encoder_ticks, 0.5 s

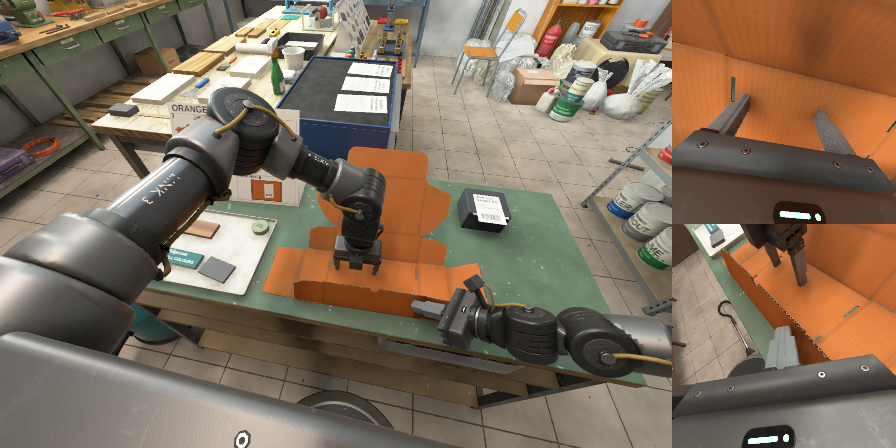R joints 71 53 -121 129 3 -21 -116, 390 -119 62, 31 75 -58, 90 -43 -8, 0. L joints 91 0 -121 92 -60 -4 4, 488 38 15, 7 0 -100, 5 -100 0, 90. Torso joints 762. Base. Head 12 50. Camera 123 17 633, 63 13 -77, 21 -98 0
2853,2656,671,3521,2080,1809,727,0,3085,2053,675,3094,1370,2007,2093,90,762,0,0,2048,2184,2617

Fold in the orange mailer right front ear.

2905,2721,654,3574,1884,1785,652,0,3071,2052,665,3081,1381,2000,2079,90,761,0,0,2048,2185,2617
